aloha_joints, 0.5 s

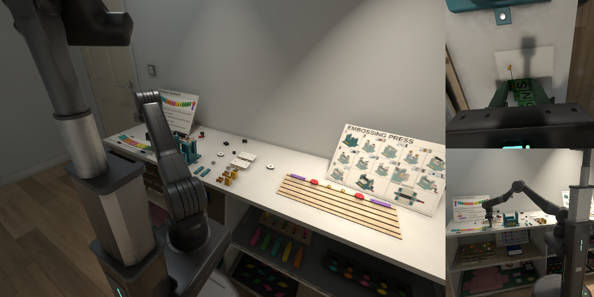R joints -62 65 45 0 70 152, 446 579 18, 0 0 -100, -100 1 0, 45. Torso joints 401. Base. Camera -311 -365 654, 75 45 -49, 52 -85 1
[-1.077, 1.130, 0.781, -0.001, 1.229, 2.659, 0.41, 0.401, 0.000, 0.000, 0.000]

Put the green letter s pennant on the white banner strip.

[-1.076, 1.131, 0.779, 0.000, 1.231, 2.658, 0.53, 0.401, 0.000, 0.000, 0.000]
